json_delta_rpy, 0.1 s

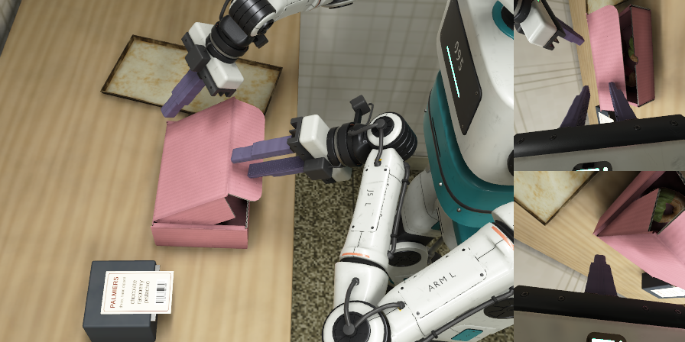R 596 -122 144, 60 14 -79, -43 89 -17, 0. L 453 25 180, 83 -20 -52, -53 2 -85, 40. Base. Camera 443 661 1094, -1 -56 -83, -100 1 0

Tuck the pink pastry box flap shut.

{"right": {"position": {"x": 4.6, "y": 12.8, "z": -4.8}, "rotation": {"roll": -0.3, "pitch": 0.3, "yaw": 4.2}}}
